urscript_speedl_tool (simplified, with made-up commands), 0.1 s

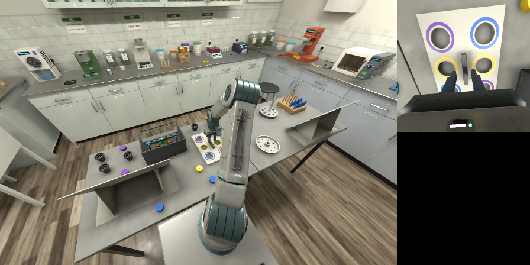R 93 708 631, 0 100 0, -91 0 -42, 35. Base. Camera 1623, 0 71 71, 100 0 0

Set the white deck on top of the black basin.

speedl(in_tool([-0.001, 0.006, 0.086, 0.00, 0.00, 0.00]), a=5)
rq_move(175)
set_base([0.000, 0.000, 0.00])
